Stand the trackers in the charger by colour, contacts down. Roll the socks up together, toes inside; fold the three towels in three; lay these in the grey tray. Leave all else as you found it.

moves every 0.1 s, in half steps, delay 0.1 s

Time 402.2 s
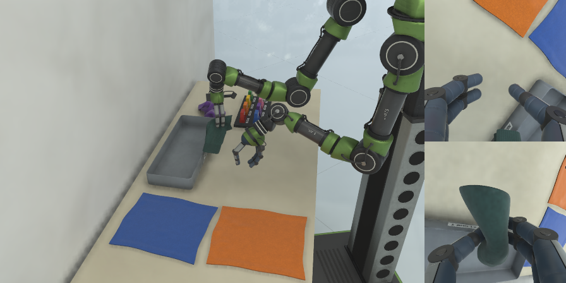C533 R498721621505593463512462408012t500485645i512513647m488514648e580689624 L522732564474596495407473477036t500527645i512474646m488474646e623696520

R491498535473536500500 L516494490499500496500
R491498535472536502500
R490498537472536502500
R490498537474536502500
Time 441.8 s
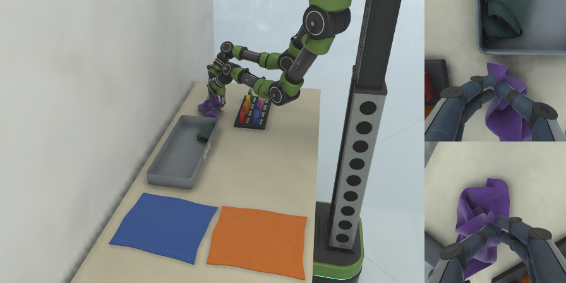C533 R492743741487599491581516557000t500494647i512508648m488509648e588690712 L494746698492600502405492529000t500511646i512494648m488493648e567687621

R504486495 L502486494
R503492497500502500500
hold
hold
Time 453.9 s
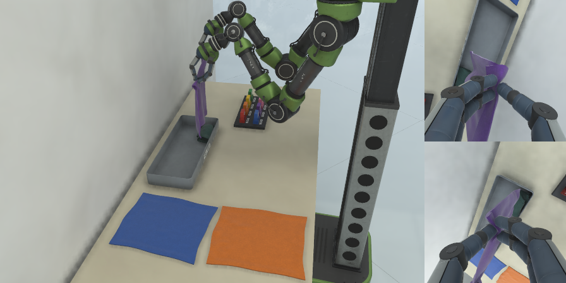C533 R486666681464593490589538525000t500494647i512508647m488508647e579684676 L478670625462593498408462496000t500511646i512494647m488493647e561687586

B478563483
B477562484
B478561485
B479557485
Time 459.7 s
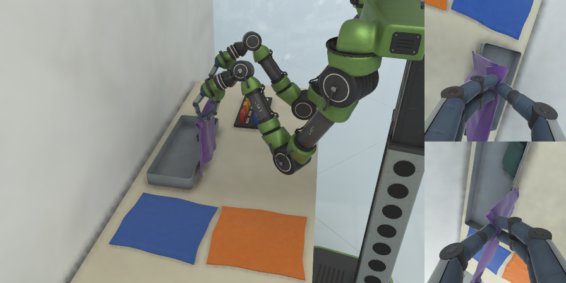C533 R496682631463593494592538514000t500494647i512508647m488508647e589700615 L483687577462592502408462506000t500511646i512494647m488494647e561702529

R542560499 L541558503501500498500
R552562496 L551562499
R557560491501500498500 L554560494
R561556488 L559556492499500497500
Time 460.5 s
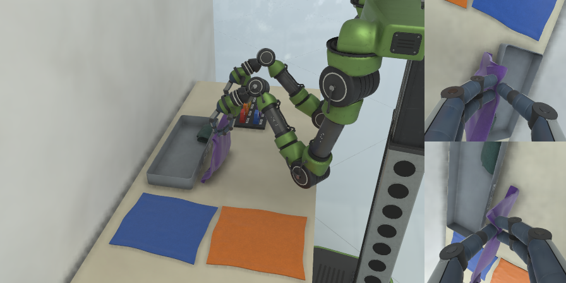C533 R512700629464593494592536515000t500494647i512508647m488508647e610709608 L498704577464593502407464506000t500511646i512494647m488494647e575709516

R564550485502500494500 L562550484500500494500
R564552485500500494500 L562552484500500494500
R564552485501500492500 L562552484501500492500
R562554484501500492500 L559552485501500492500
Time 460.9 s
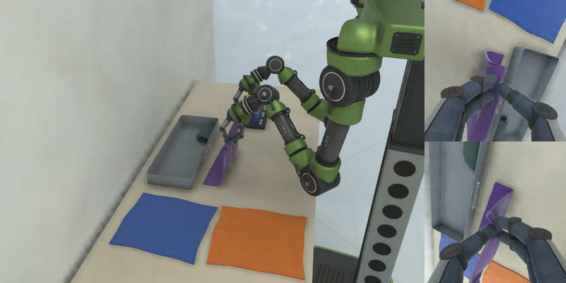C533 R523709627467594495593533515000t500494647i512508647m488508647e622711603 L508713574467594502406467506000t500511646i512494647m488494647e581711509

R560554484502500492500 L557552485499500491500
R559556485502500492500 L557556485499500491500
R557558485502500492500 L555558484499500491500
R555558486501500492500 L553558486501500492500
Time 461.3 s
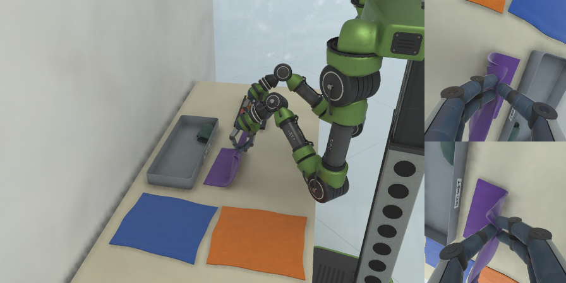C533 R533718625471596496595529515000t500494647i512508647m488508647e634712598 L518722572471596502404471506000t500511646i512494647m488494647e586712501

R550558487501500492500 L549558486501500492500
R546554488501500492500 L544554489
R539550489 L537550489500500494500
R534544492502500494500 L532544491500500494500
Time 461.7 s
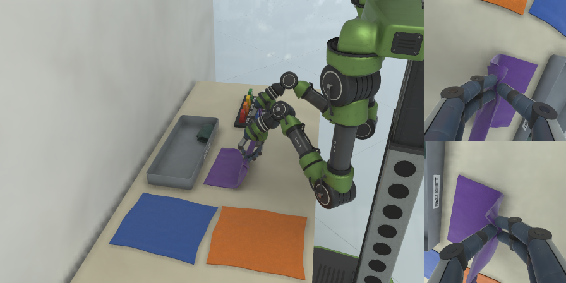C533 R541728623476597496596525515000t500494647i512508647m488508647e644711593 L526732570475597502403475506000t500511646i512494648m488494647e589712494

R528538492 L528538492
R523530493501500496500 L521530494499500496500
R519524493 L516524495
R514516496 L512516495
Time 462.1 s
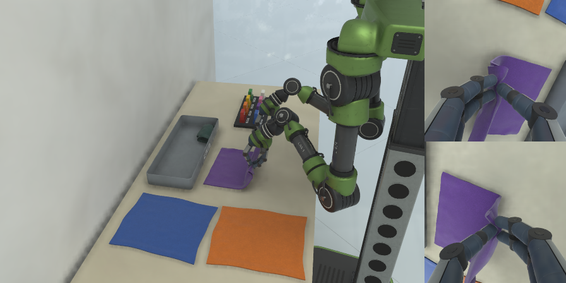C533 R546735621478598497596522515000t500494647i512508647m488508648e649710590 L531738569478598502403478506000t500511646i512494648m488494647e591712490

R509512499501500498500 L509510497501500498500
hold
R503502499
hold
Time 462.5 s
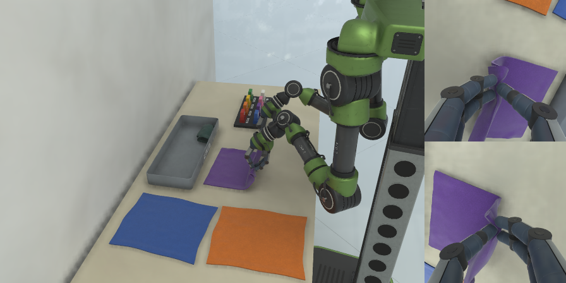C533 R548737621479598497597521515000t500494647i512508647m488508648e651710590 L532741569479598502402479506000t500510646i512494648m488494647e591711489

L501500498
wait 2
R500502500 L500502500
R496510501501500498500 L498508499499500497500
R489522501500500494500 L493518502499500496500
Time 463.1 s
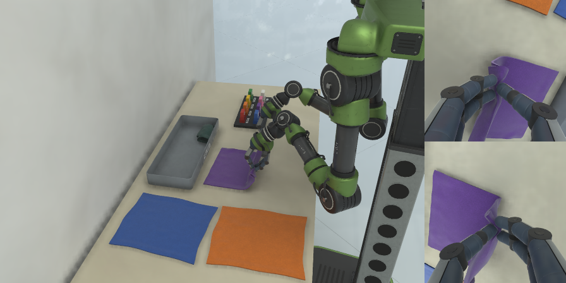C533 R548737621480598497597521515000t500494647i512508647m488508648e651710590 L532741569479598502402479506000t500510646i512494648m488494647e591711489

R482532503501500492500 L486528504499500491500
R473540506502500488500 L477536507499502489500
R462542509502500486500 L468538509498502487500
R455544511503502484500 L462538509499502485500
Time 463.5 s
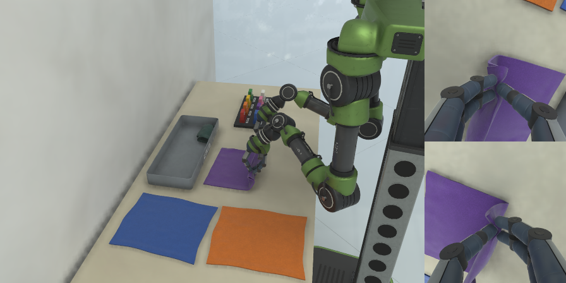C533 R544743622485599497598515516000t500494647i512508647m488508648e648710592 L530746570484599501401484507000t500510646i512494648m488494647e591712491

R450542511503504484500 L457534509499502483500
R452542512502504486500 L457534509499504483500
R455540511502504486500 L459532510500504485500
R461540511502504486500 L465532510500504487500
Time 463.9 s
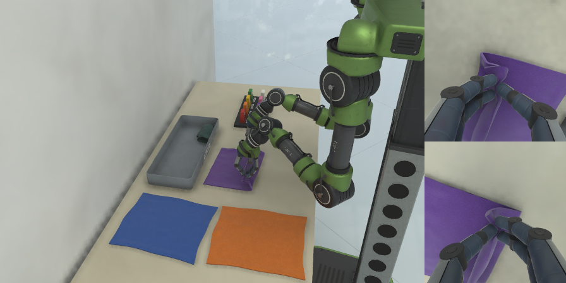C533 R536750624494600499599506514000t500494647i512508647m488509648e638712597 L523752571494600500401494509000t500510646i512494648m488493647e588712496

R468536509502502488500 L470530507500502487500
R475532505501502490500 L477526505499502489500
R484526503502502492500 L484522503501502492500
R489520501502500494500 L491516501500500494500
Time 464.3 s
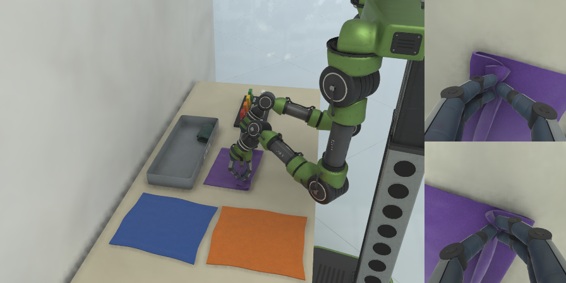C533 R531757625501600500599499513000t500494647i512508647m488509648e630712600 L518757573501600500401501510000t500510645i512493648m488493647e585712501

R496514501501500496500 L496510501
hold
R500502500
hold
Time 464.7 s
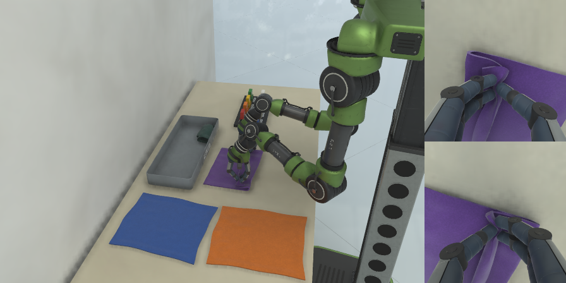C533 R530759626503600500599497513000t500494647i512508647m488509648e627712600 L517759573503600500401503510000t500510645i512493648m488493647e584712503

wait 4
R502500501
hold
hold
hold
Lt500486494
Rt500509494i500494496m500493496 Lt500492496i500506496m500506496
Rt500494498i500505499m500505499 Lt500504499i500494498m500494498
Rt500484499i500513499m500512499 Lt500512500i500486499m500486499
Rt500483500i500514500m500514500 Lt500514501i500485500m500485500
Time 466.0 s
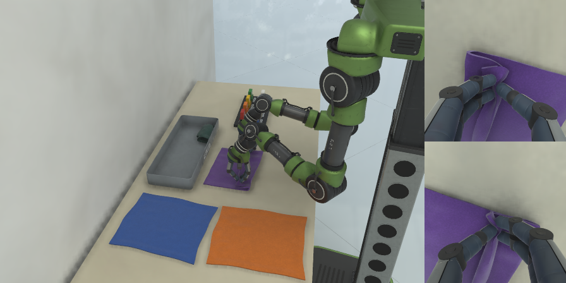C533 R530759626503600500599497512000t500493646i512509647m488509647e627712600 L517759573503600500401503510001t500510645i512492647m488492647e584712503

hold
Rt500495500i500504500m500505500 Lt500504500i500495500m500495500
Rm500501500
hold
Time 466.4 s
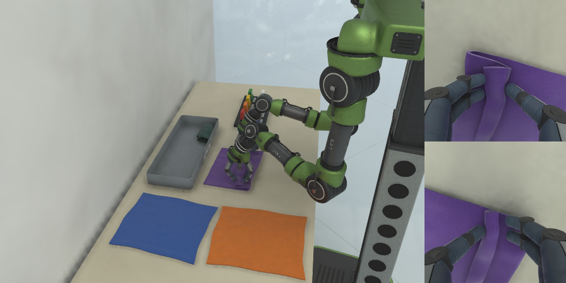C533 R530759626503600500599497512028t500477645i512522646m488522647e627712600 L517759573503600500401503510028t500523645i512478647m488478646e584712503

R501494498 L501494498
R498490499 L498490499500502500500
R492478499500502500500 L491478501
R485468501 L482466503500504500500
R467462504500506500500 L464462507499506502500
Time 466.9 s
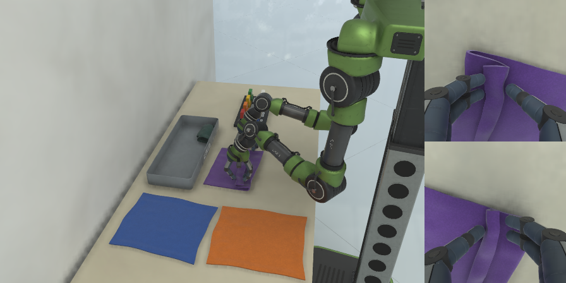C533 R529757626503600500599497512028t500477645i512522646m488522647e627712601 L516757573503600500401503511028t500523645i512478647m488478646e584712503

R451462507500508500500 L446464512499510502500
R438468511501512503500 L431470518501512503500
R431478513501514503500 L425480518501512503500
R429490513501514504500 L422490519501512504500
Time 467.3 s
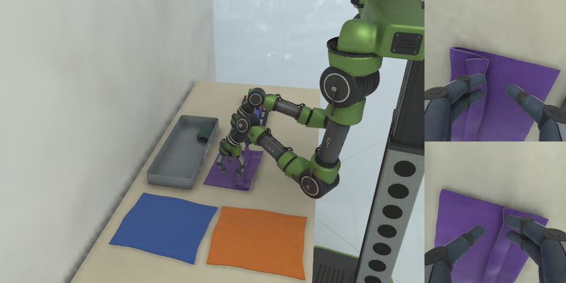C533 R521752627503600500600497507028t500477645i512522646m488522647e619711603 L507751575503600500401503516028t500523645i512478647m488478646e579711508

R431500511501514504500 L425500518501512504500
R438510509501512504500 L434508516501510504500
R447516508501510504500 L443514513501508504500
R458520507 L455520511
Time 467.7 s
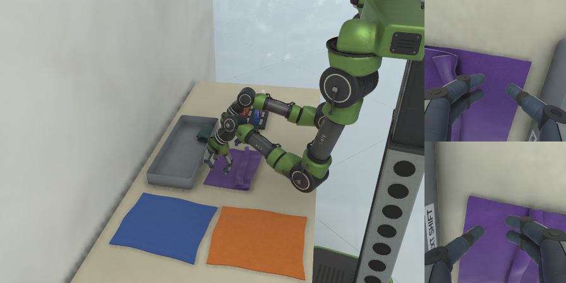C533 R510752629501600500600499500028t500477645i512522646m488522647e610709605 L495752579501600499403501522028t500523645i512478647m488478646e572709513

R468524507499504502500 L466524508
R480522504 L477524505
R489522503 L486522504
R493514502 L491516501
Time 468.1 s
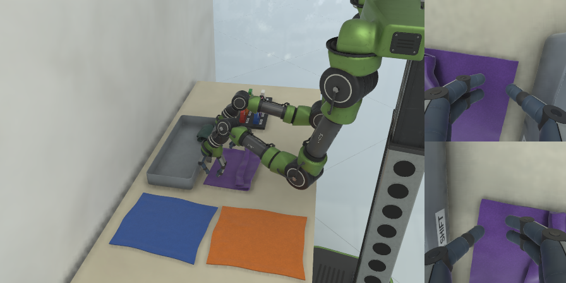C533 R504756631501600500600499497028t500477645i512522646m488522647e605708606 L489756580500600500403500524028t500523645i512478647m488478646e569708516

R496510501 L496512499
hold
R501502498
hold
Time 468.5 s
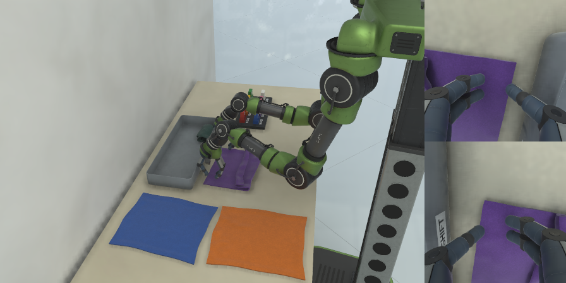C533 R503758631500600500600500497028t500477645i512522646m488522647e604707607 L488758580500600500403500524028t500523645i512478647m488478646e568708517

R503500499 L503500499
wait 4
L502498501
hold
hold
R505494497t500492500i500508500m500508500 L504496499502500501500t500508500i500492500m500492500
R508490494501500503500 L509492497
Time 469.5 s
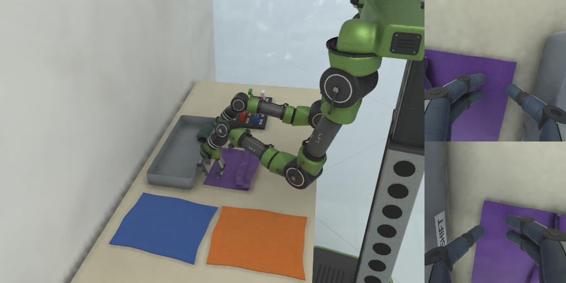C533 R503758631500600500600500497029t500477645i512522646m488522647e604707607 L488758580500600500403500524029t500523645i512478647m488478646e568708517

R516480488500500506500 L520482496503500505500
R525470481501498511500 L532472493503498509500
R542464467501496517500 L552464489503498516500
R558466456501494523500 L572466485506496521500
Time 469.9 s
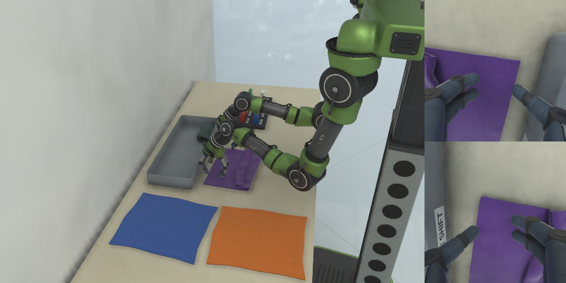C533 R506755629496600500600504498044t500469646i512530647m488530647e607708606 L491755580497600501403496523044t500531645i512470647m488470646e571709515

R568474444499494529500 L586474481506496527500
R572484439500492534500 L592482481507496532500
R572492439498492531500 L590490481507498532500
R571498443500490527500 L586496481506498527500
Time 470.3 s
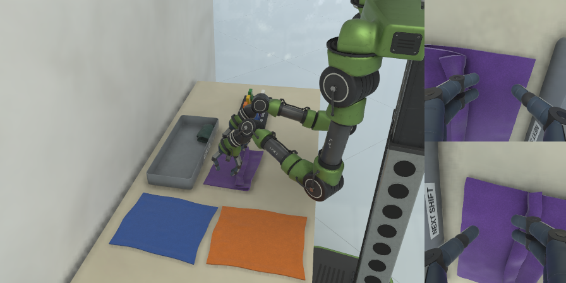C533 R516751620480598500598520502044t500469646i512530646m488530647e625712600 L505751577481598504404481521044t500531645i512470647m488470646e582712505

R563506449499492523500 L575506482505500523500
R553516458498492518500 L563516487505500518500
R539526471498494512500 L547528490502500513500
R526532483499496510500 L532534493501500509500
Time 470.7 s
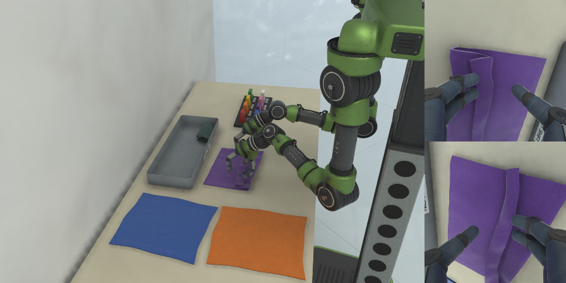C533 R526752612468595498594532506044t500469646i512530646m488530647e643711596 L516752575468595507407468520044t500531645i512470647m488470646e591712493

R516532490 L518534495
R509530497 L509528497501500503500
R505522497499500502500 L505520497
R504514499 L503512499
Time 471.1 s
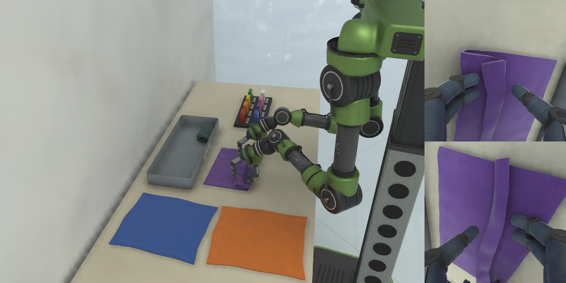C533 R528757611465594498593535507044t500469646i512530646m488530647e649710595 L519757574465594507408465519044t500531645i512470647m488470646e592711489

hold
R503502499
hold
hold
hold
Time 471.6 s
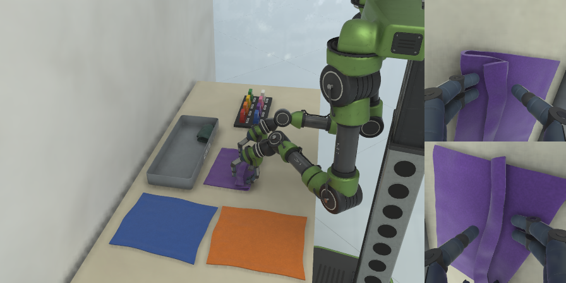C533 R528759610464593498593536507044t500469646i512530646m488530647e649710595 L519759574465594508408465519044t500531645i512470647m488470646e592711489

hold
hold
R502500501
hold
hold
hold
R501500498
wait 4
R501502498 L500502500
hold
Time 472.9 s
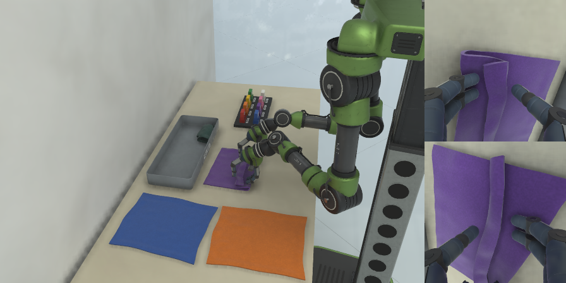C533 R528759611464593498593536507044t500469646i512530646m488530647e649710595 L519759574466594508408465519044t500531645i512470647m488470646e592711489

R500502500
R500502500 L501502498
R500502500
L501502498
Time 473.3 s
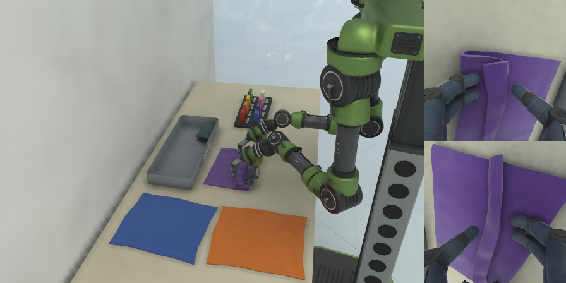C533 R528759611465593497593536507044t500469646i512530646m488530647e649710595 L519759574466594508408465519044t500531645i512470647m488470646e592711489

R500502500
L500502500
R498504499 L500502500
L500502500499500502500m500499501
